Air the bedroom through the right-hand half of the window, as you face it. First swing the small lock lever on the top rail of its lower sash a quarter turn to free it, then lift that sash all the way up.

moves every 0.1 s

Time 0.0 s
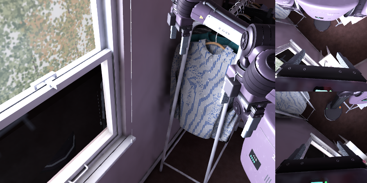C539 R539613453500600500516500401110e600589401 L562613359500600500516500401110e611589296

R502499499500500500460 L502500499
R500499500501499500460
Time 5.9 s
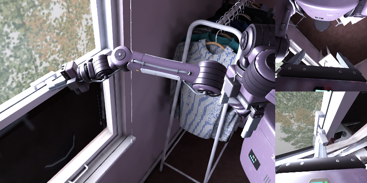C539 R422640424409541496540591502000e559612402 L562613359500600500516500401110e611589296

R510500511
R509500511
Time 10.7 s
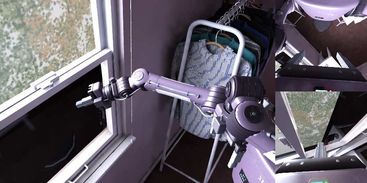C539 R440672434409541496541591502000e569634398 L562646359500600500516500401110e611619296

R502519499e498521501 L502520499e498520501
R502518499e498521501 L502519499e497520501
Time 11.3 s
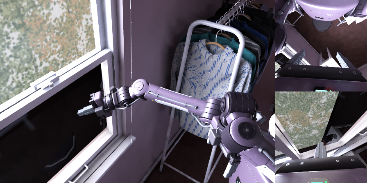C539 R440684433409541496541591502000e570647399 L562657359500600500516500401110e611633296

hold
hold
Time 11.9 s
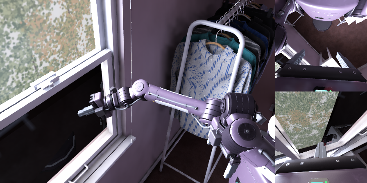C539 R440684433409540496540591501000e570648399 L562658359500600500516500401110e611634296

R502513499499501500500e498501503
R503524498498501500500e496502501
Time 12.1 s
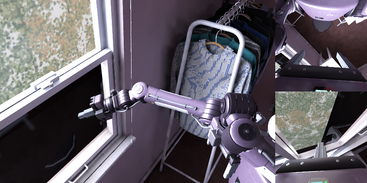C539 R440688433409541496541591500000e570648399 L562658359500600500516500401110e611635296

R503533498496501501500
R503544497496501500500
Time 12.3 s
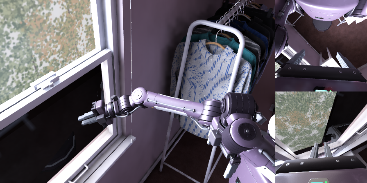C539 R441695433409540496540591497019e568649398 L563658359500600500516500401110e611634296

R503551496495502500500
R503553496495502501500
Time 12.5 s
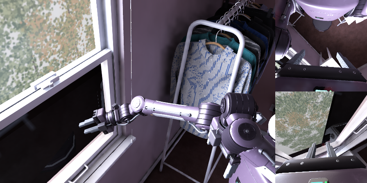C539 R441706432409540496540591493034e566652397 L563658359500600500516500401110e611634296

R503553496495501501500
R504552497495501500500
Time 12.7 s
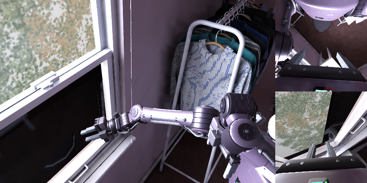C539 R441721431408539495540591489034e562655397 L562658359500600500516500401110e611634296

R504552497495502500500
R504552497495502500500
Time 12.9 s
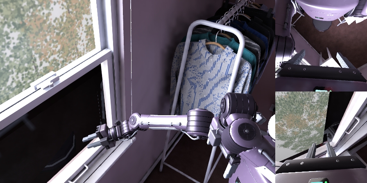C539 R442733431408539494539591484034e558659398 L563658359500600500516500401110e611634296

R504552497495502500500
R503552496495501501500
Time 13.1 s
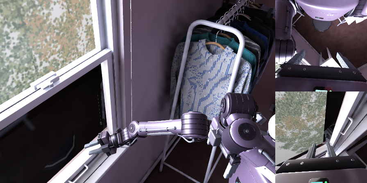C539 R442745430408539494539590480034e554664399 L563658359500600500516500401110e611634296

R503552496494501501500e480534500
R503552497495502500500e482540492
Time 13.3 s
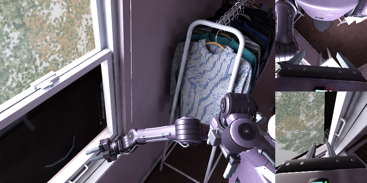C539 R443757429408538493539589476034e550671399 L562658359500600500516500401110e611634296

R503551496496502500500e484541493
R501551495e485542498
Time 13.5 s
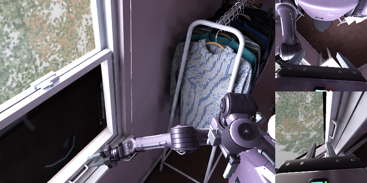C539 R443769429408538493538588473034e546680397 L562658359500600500516500401110e611634296

R498550496499500500500e487544500
R490542497e489542504
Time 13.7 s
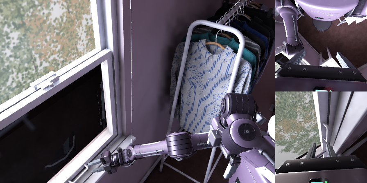C539 R442780428408538493538588472034e543689397 L563658359500600500516500401110e611634296

R483534497e490538510
R480524498e494533509
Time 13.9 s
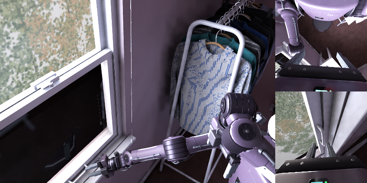C539 R437787427408538493538588472034e541698399 L562658359500600500516500401110e611634296

R480515498e496531505
R483509497e499527503
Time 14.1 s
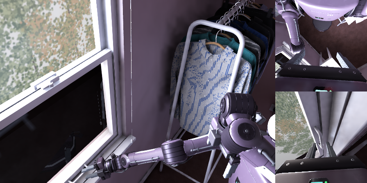C539 R432791427408538493538588472034e541704400 L562658359500600500516500401110e611634296

R485505497
R488503498
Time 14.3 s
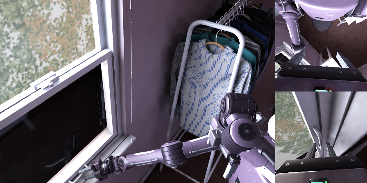C539 R429792426408538493538588473034e540709401 L562658359500600500516500401110e611634296

R491502500
R493502499
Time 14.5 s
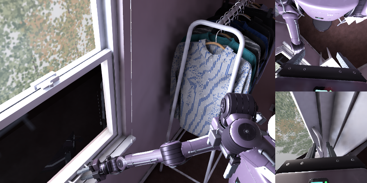C539 R427793426408538493538588472034e540711403 L562658359500600500516500401110e611634296

R495500499e500513502
R499500499e501509500
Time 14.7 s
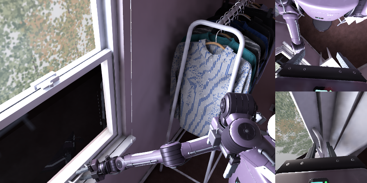C539 R425793426408538493538588473034e540713403 L562658359500600500516500401110e611634296

hold
hold
hold
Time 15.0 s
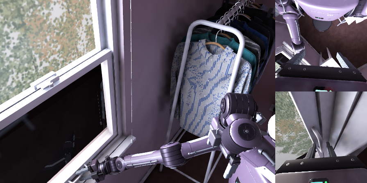C539 R426793426408538493538588473034e540713403 L563658359500600500516500401110e611634296

hold
hold
R500499500
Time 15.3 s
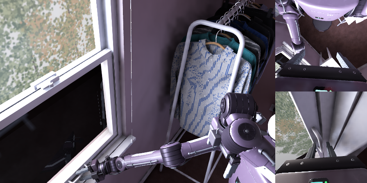C539 R425793426408538493538588473034e540713403 L562658359500600500516500401110e611634296

R499499501
hold
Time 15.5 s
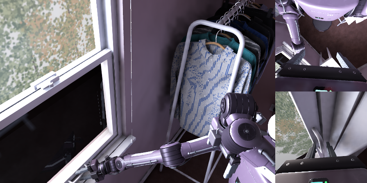C539 R425793427408538493538588473034e540713404 L562658359500600500516500401110e611634296

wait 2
R502499499500500500466
hold
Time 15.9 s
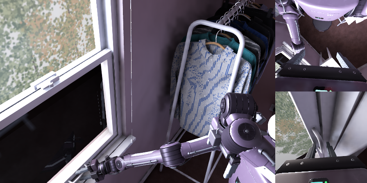C539 R425793427408538493538588473034e540713404 L562658359500600500516500401110e611634296

hold
hold
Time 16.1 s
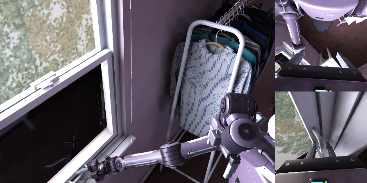C539 R425793427408538493538588472025e540713404 L562658359500600500516500401110e611634296

hold
hold
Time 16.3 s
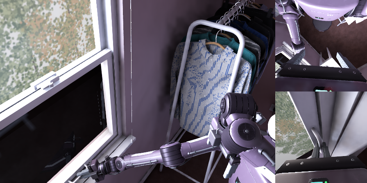C539 R425794427408538493539588473010e540713404 L562658359500600500516500401110e611634296

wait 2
R501495500
R501489500
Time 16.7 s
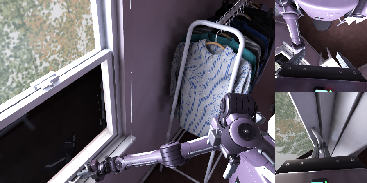C539 R425794427408538493539588473010e540713404 L562658359500600500516500401110e611634296

R501477500500500501500
R501461500
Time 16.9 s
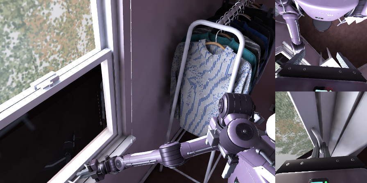C539 R425792427408539493540587472010e540711402 L561658360500600500516500401110e611634296

R501445500
R500437500
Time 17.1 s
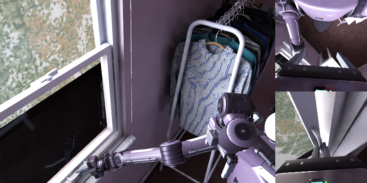C539 R425786427408540493540587472010e541703399 L561658360501600500516500401110e612634296

R500434500
R500434500
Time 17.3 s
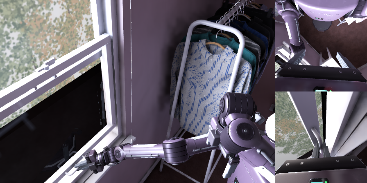C539 R425771427408540493540587472010e543696397 L562658359500600500516500401110e612634296

R500434500
R500434500
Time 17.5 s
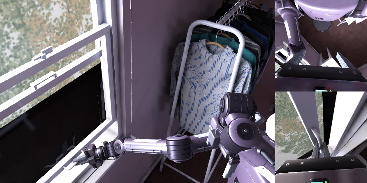C539 R425759426409540493540587472010e545689394 L562658359500600500516500401110e612634296

R501433500
R501433500
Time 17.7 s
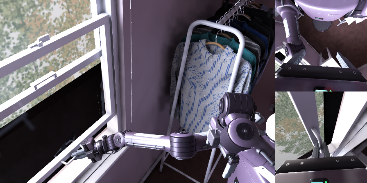C539 R425751426409540493540587472010e547682393 L562658359500600500516500401110e612634296

R501432500
R502428500
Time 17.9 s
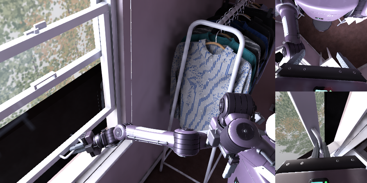C539 R425736426409540493540587472010e550677392 L562658359500600500516500401110e612634296

R502428500
R502429500
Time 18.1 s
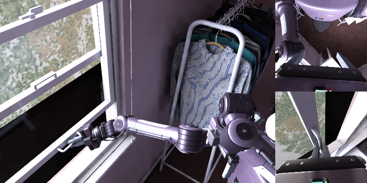C539 R425723426409540493541587472010e553672392 L562658359500600500516500401110e612634296

R502431501
R502430501
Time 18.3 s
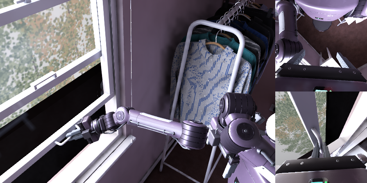C539 R425711426409540493541587472010e555668393 L562658359500600500516500401110e612634296

R502431500
R502433500
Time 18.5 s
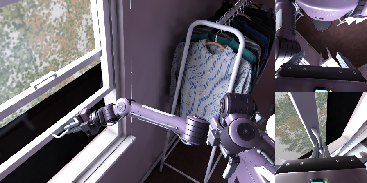C539 R425699426409540493541587472010e556664395 L562658359500600500516500401110e612634296

R502439500
R502447500
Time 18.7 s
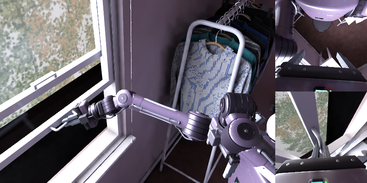C539 R425688426409540493540587472010e558661397 L562658359500600500516500401110e612634296

R502456500
R502463500
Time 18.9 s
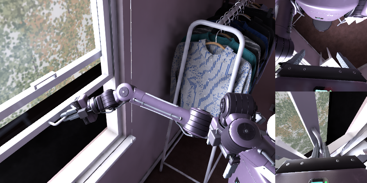C539 R425681426409540493540587472010e558659399 L562658359500600500516500401110e611634296

R502469500
R502473500
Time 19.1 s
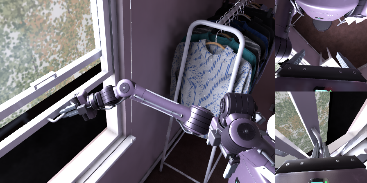C539 R425677426409540493540587472010e558658401 L562658359500600500516500401110e611634296

R502478500
R502481500
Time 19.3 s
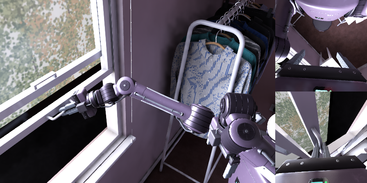C539 R425674426409540493540587472010e558657402 L562658359500600500516500401110e611634296

R502484500
hold
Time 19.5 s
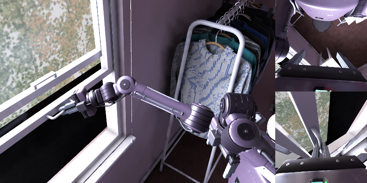C539 R425674426409540493540587472010e558657402 L562658359500600500516500401110e611634296

hold
hold
Re498499508
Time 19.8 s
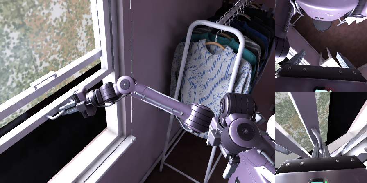C539 R425674426409540493540587472010e558657402 L562658359500600500516500401110e611634296

Re500496510
R501489500501500503524e500495510
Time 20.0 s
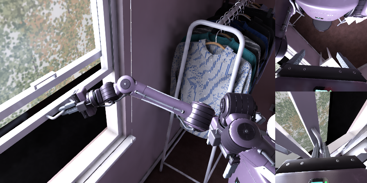C539 R425674426409540493540587472010e559656403 L562658359500600500516500401110e611634296

R501490500
R501491500
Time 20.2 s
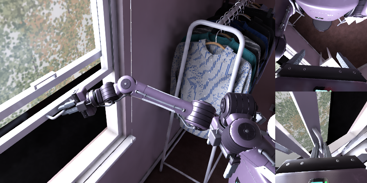C539 R425672427408539494539588473022e560655404 L562658359500600500516500401110e611634296

R501494500
R502502499
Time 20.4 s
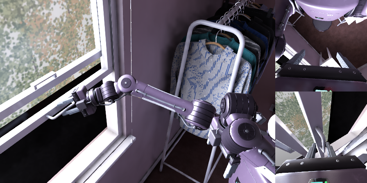C539 R425672427408538493538588473034e560655405 L563658359500600500516500401110e611634296

R502504499
hold
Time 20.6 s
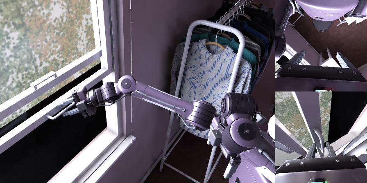C539 R425672427408538493538588473034e560655404 L563658359500600500516500401110e611634296

R504500499
R507498499
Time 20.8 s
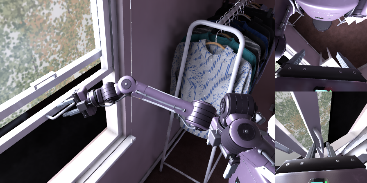C539 R425673427408538493538588473034e560655404 L562658359500600500516500401110e611634296

R512494500
R518492500
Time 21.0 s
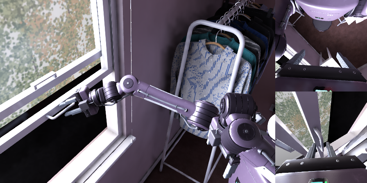C539 R427672427408538493538588473034e561654403 L562658359500600500516500401110e611634296

R523490501e513489495
R525489501
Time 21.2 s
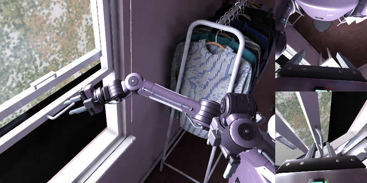C539 R432670427408538493538588473034e565651401 L562658359500600500516500401110e611634296

R527489502e517488496
R526490501e520486500
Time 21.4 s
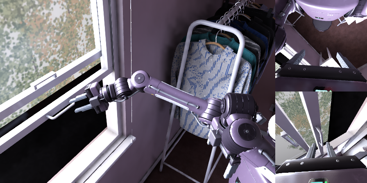C539 R438668428408538493538588473034e570648399 L563658359500600500516500401110e611634296

R522491501e518486504
R518492501e515488504
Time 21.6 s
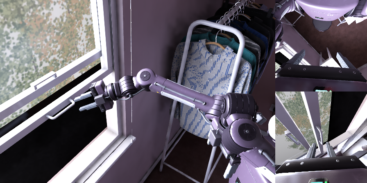C539 R443665428408538493538588473034e575645399 L563658359500600500516500401110e611635296

R515493501e511491504
R512495500e508494503
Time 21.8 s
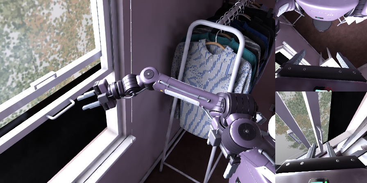C539 R446664428408538493538588473034e578643400 L563658359500600500516500401110e611634296

R509496500e504497501
R506497500e501500500
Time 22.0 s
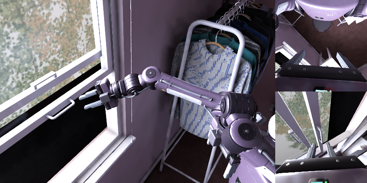C539 R448664429408538493538588473034e580642400 L563658359500600500516500401110e611634296

R504498499
hold
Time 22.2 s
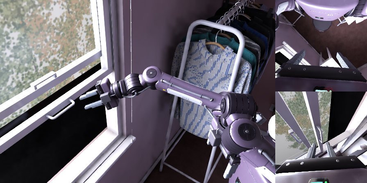C539 R448664428408538493538588473034e580642400 L562658359500600500516500401110e611634297

hold
hold
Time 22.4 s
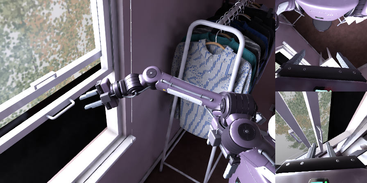C539 R448664428408538493538588473034e580642400 L562658359500600500516500401110e611634297

hold
hold
